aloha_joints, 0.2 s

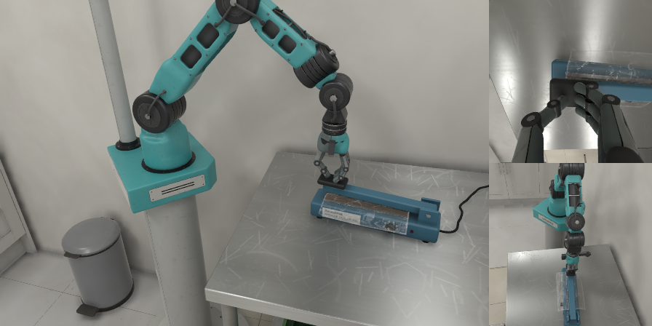R joints 46 37 103 -1 40 -3, 357 -352 129, 1 0 -100, 73 -68 0, 8, tips 0 -10 121, 19 13 123, 0 12 123, -19 12 123. Camera -233 -1073 690, 37 79 -49, 89 -45 -5
[0.811, 0.648, 1.792, -0.009, 0.700, -0.053, 0.07, 0.000, -0.010, 0.121, 0.019, 0.013, 0.123, 0.000, 0.012, 0.123, -0.019, 0.012, 0.123]

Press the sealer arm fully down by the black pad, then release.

[0.809, 0.665, 1.808, -0.009, 0.674, -0.051, 0.26, 0.000, -0.028, 0.126, 0.019, 0.015, 0.124, 0.000, 0.015, 0.124, -0.019, 0.013, 0.124]
